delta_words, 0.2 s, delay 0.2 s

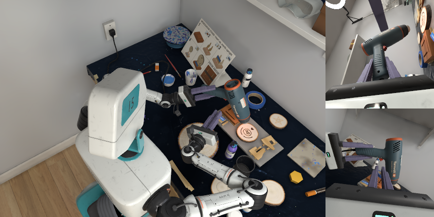R 256 1033 716, 57 1 82, 77 -34 -54, 12. L 250 1003 832, 91 -41 -8, 41 91 2, 42. Base. Camera 1197, 0 81 59, 100 0 0

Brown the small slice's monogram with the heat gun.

R right 0 L left 4 up 2 away 4 tipright 1 close 10 B500500500
